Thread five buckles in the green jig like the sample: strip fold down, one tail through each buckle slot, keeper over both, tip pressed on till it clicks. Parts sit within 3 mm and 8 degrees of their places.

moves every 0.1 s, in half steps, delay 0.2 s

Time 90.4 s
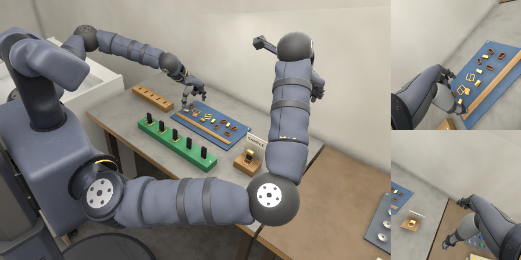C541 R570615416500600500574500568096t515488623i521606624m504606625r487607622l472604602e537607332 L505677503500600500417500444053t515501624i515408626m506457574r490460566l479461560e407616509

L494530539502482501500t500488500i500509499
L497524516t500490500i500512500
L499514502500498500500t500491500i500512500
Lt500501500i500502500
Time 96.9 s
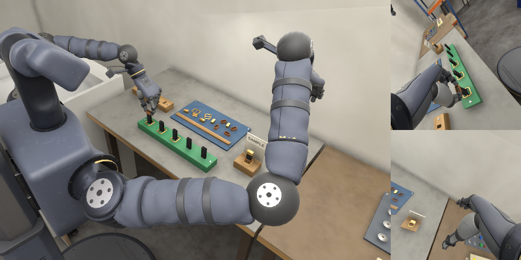C541 R570615416500600500574500568096t515488623i521606624m504606625r487607622l472604602e537607332 L461676482500600500422500563008t515469624i515435625m507455563r490457556l478458551e367626511

L498526499
L500530500
L500530500
L500524500
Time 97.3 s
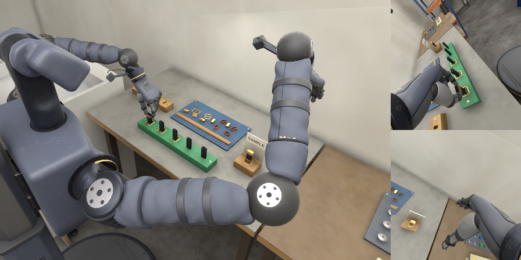C541 R570615416500600500574500568096t515488623i521606624m504606625r487607622l472604602e537607332 L461680482500600500422500563008t515469624i515435625m507455563r490457556l478458551e367627511

L500518500
L500512500
hold
L500502500
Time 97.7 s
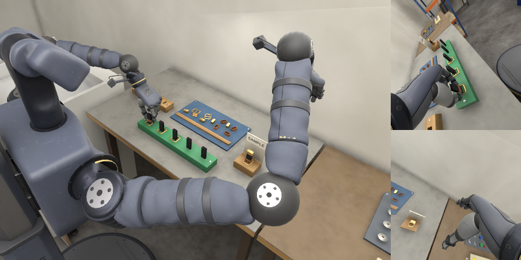C541 R570615416500600500574500568096t515488623i521606624m504606625r487607622l472604602e537607332 L461685482500600500422499563008t515469624i515435625m507455563r490457556l478458551e367629512

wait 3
Lt501493498i501507498
Lt500498500i500502500
Lt500501500i500499500
Lt500502500i500498500
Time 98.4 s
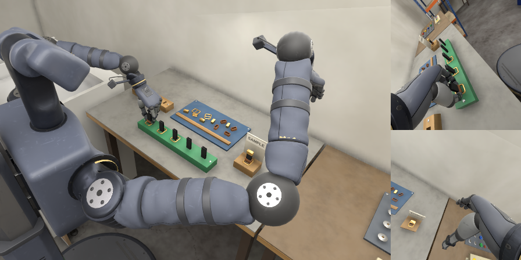C541 R570615416500600500574500568096t515488623i521606624m504606625r487607622l472604602e537607332 L461686482500600500422499563008t515469624i515435625m507455563r490457556l478458551e367629512

Lt500502500i500498500
hold
hold
Lt500503500m500501503r500501502l500501502
L498498499m500501507r500503504l500501503
